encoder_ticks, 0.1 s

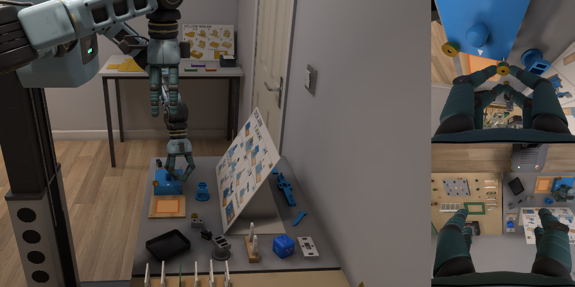R joints 1 96 18 128 -73 101 130, 343 -337 1291, 0 0 -100, 0 100 0, 112, tips 19 -66 131, 19 66 131, -19 66 131, -19 -66 131. L joints 44 31 -93 92 -129 47 84, 367 24 887, 6 -34 -94, 97 25 -3, 15, tips 19 15 130, 19 -16 131, -19 -5 130, -19 5 130. Torso joints 919. Base. Camera 387 -1146 1572, 7 90 -43, 100 -7 2
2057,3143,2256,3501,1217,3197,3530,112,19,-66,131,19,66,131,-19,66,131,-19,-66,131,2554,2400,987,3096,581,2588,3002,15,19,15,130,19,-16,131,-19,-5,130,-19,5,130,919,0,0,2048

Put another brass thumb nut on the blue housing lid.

2058,3143,2256,3501,1217,3197,3530,112,19,-66,131,19,66,131,-19,66,131,-19,-66,131,2551,2397,986,3091,578,2585,3002,0,19,4,126,19,4,122,-19,11,120,-19,-12,120,919,0,0,2048
